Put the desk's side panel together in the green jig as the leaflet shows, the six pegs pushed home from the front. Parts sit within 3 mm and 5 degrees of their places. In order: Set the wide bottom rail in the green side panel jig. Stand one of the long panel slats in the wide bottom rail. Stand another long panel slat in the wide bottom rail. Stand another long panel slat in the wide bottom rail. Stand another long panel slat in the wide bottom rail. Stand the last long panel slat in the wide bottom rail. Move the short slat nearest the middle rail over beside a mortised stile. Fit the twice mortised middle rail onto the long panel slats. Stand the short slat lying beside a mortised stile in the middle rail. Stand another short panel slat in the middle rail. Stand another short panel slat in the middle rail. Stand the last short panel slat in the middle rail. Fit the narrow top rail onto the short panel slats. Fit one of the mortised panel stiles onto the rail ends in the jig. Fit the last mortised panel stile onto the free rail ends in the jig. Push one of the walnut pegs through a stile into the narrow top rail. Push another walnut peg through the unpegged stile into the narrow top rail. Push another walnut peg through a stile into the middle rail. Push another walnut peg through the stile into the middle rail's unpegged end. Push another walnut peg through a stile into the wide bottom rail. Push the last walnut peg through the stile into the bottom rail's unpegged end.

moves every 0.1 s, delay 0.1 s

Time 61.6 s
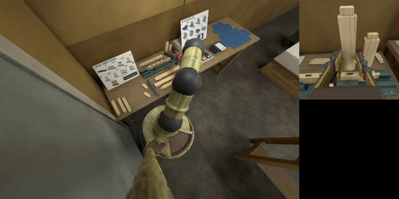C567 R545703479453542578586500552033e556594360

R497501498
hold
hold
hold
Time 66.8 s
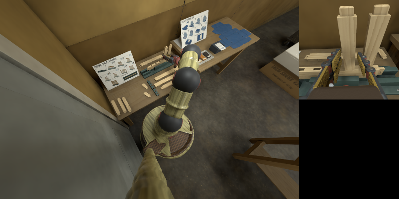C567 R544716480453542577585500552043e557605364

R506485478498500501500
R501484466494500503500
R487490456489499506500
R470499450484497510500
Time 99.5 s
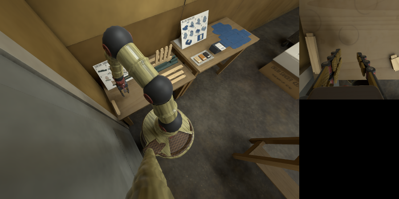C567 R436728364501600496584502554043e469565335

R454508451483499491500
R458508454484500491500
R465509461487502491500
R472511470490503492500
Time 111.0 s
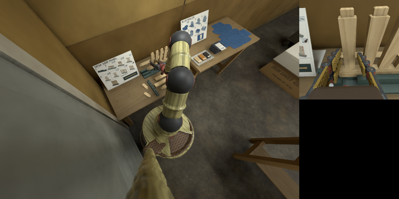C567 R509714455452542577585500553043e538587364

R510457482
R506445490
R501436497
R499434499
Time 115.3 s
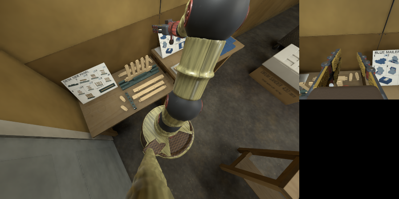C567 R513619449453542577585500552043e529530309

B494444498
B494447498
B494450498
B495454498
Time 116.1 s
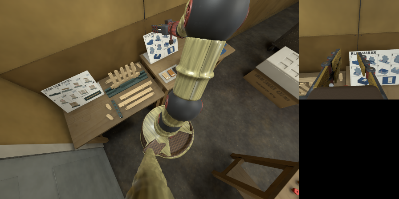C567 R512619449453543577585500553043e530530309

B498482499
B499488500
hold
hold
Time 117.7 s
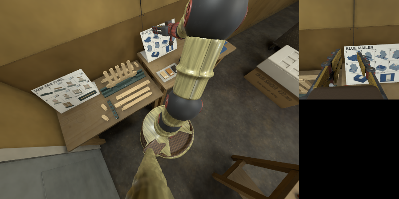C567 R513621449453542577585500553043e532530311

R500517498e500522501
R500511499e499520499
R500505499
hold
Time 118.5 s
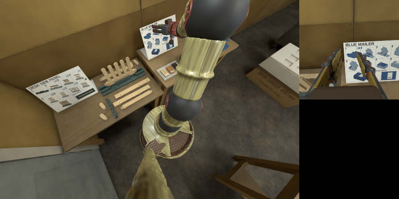C567 R513619449453542577585500552043e532530311

R480503502505505497500
R467506504509506495500
R459507505512506495500
R456510506512506494500
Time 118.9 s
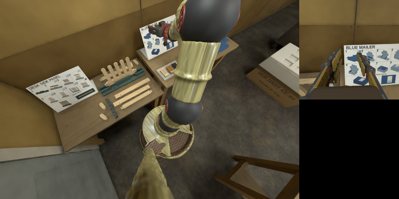C567 R505621451458539582588493548043e529532310

R457511507510507492500
R458512507508507491500
R454519508498506491500
R450528511486504492500
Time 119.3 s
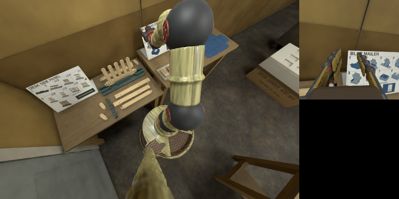C567 R486627455471531591590476537043e522538313

R454537514477501494500e478512529
R465546514471500497500
R475553512471501499500
R478556510474502499500
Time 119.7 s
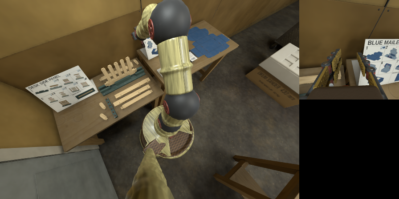C567 R469643461477561575589483542043e514542323

R477560507477502497500
R476560505480501497500
R477560503483501497500
R476560501485500498500
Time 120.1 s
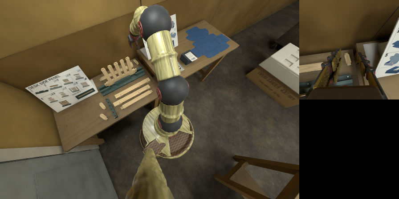C567 R460669464481583552590493543043e505554342

R476559501486501497500
R476560501486501497500
R476558502487501496500
R478555501487501496500
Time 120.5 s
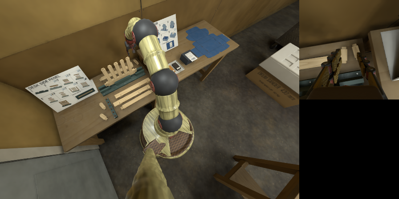C567 R451691465485592536590498543043e495571357

R482548500490502497500
R486540500493502498500
R492530500496501499500
R497520499
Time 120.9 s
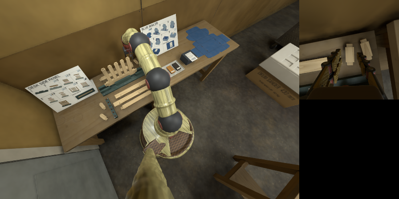C567 R443714465492598520591500541043e488592368

R499510499500500500500
R500502499
R500499499
hold
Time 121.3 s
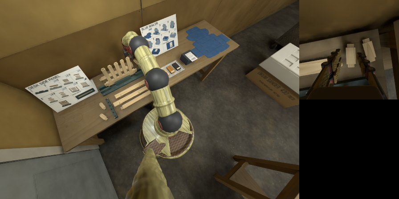C567 R442719466492598519591500541043e486597370

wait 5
R501498499
hold
hold
R501499499
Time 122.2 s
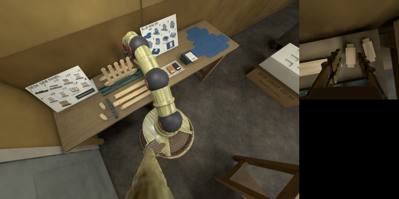C567 R442719466492598519591500541043e486597370

R503505498
R505513496
R506518495
R505519496
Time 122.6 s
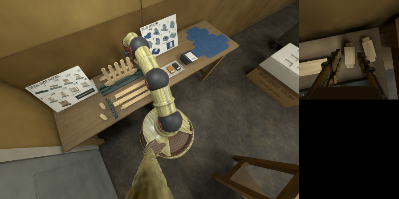C567 R444723465492598519591500541043e487599371

R503516497
R502514497
R501510499501500501500
R501509499
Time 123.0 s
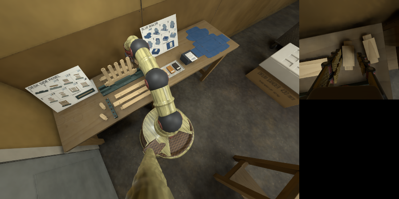C567 R445730464492598519591500541043e487603372

R500504499
hold
hold
R500499499500500500481
hold
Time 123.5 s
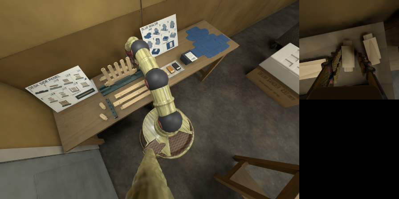C567 R445732465491598519591500541043e487604372

hold
hold
hold
hold
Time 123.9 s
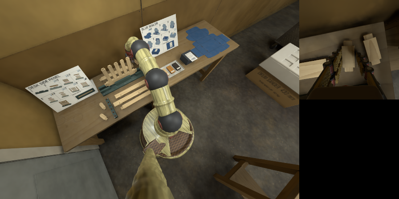C567 R445732465491598519591501541035e487604372

hold
hold
hold
hold
R501489498
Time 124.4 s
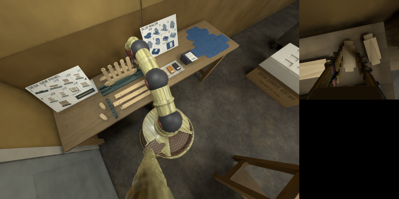C567 R445732465491598519591501541033e487604372

R502476497
R506458493
R513448487499499501500
R521442481
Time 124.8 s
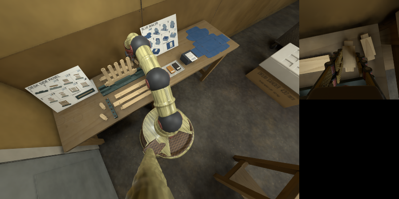C567 R447722462491598520591501541033e488597369

R528443476498498502500
R532447470498498503500
R535453465497498504500
R537466457497498505500
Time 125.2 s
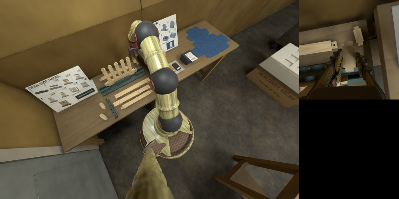C567 R458700453486597518590505543033e497575360

R538480451497497507500
R537498446499496508500
R535511445501495509500
R533523444504493506500
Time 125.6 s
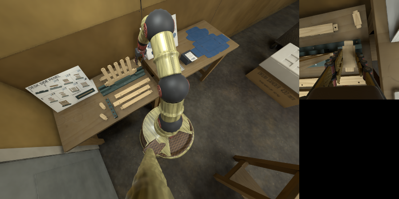C567 R473694433475595517587514547033e509559348

R533526447507492501500
R535528449505494495500
R539528451503497491500
R542529455500500490500
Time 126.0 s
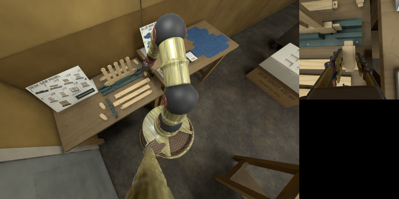C567 R487705413473594522583511555033e516556337

R546529459498502490500
R546528465497502491500
R542528471497501493500
R533528479497500495500
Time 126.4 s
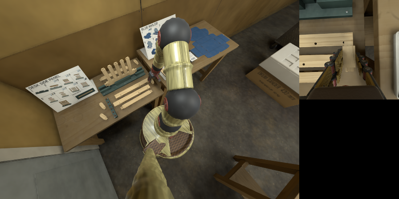C567 R505718397485597520584502554033e521558334

R523526486498499496500
R512521492
R504515496
R500506498
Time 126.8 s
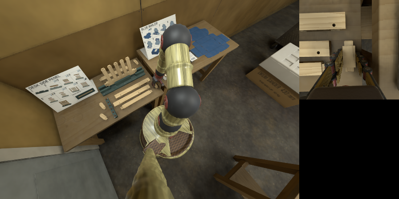C567 R513728392489598517584500555033e524564337

hold
hold
hold
hold
hold
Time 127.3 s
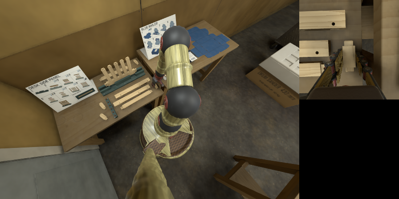C567 R513729392489598517584499555033e524566338

R500499500
hold
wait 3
R500500499
R500503499
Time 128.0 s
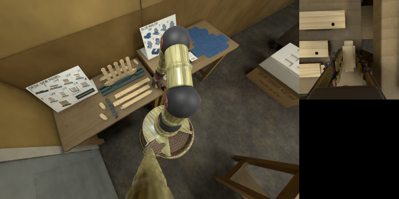C567 R513729392489598517584499555033e524566338

R500504499
R500504499
R500503499
R500503498
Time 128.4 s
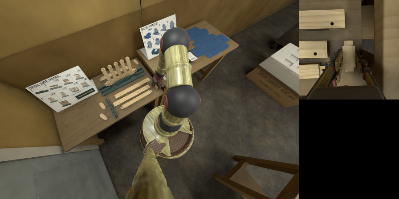C567 R513731392489598517584499555033e524568339

R500503499
R500498499
hold
hold
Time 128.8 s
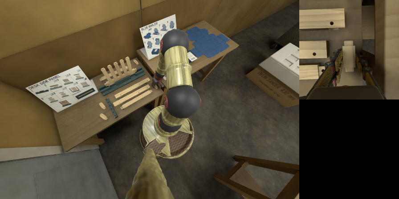C567 R513732393489598518584500555033e524569339

R500499498
hold
hold
R500499498500500500510
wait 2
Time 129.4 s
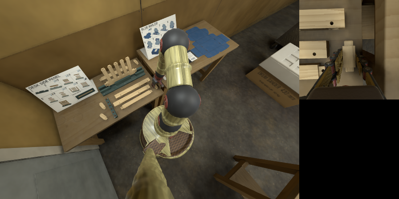C567 R513732393489598518584499555033e524569339

hold
hold
hold
R500497499
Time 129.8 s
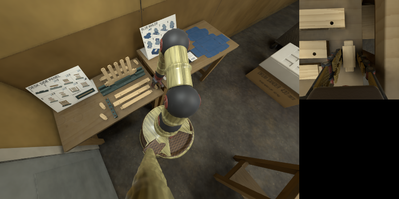C567 R513732392489598517584500555043e524569339

R500488499
R499477500501500500512
R494464502501499500500
R488456503500498500500
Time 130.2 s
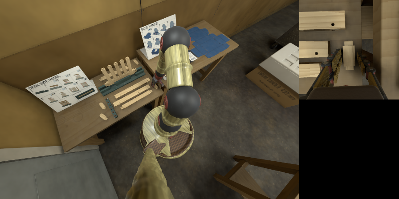C567 R513728392489598518584499555043e524565337

R477450508500495500500
R467448512499492500500
R460446514499489500500
R459444515499487500500
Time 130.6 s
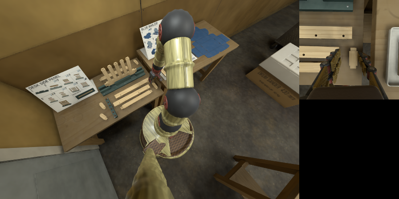C567 R504709396488598517580499560050e520550332

R460444514499486501500
R461443515500485501500
R460444515500485500500
R459445515499484500500
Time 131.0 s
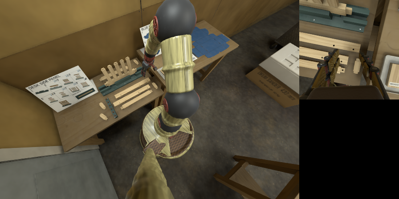C567 R488687402485598514567499574055e516541324

R456448517499483500500
R454451519499483500500
R450456522500482500500
R448462524500481500500
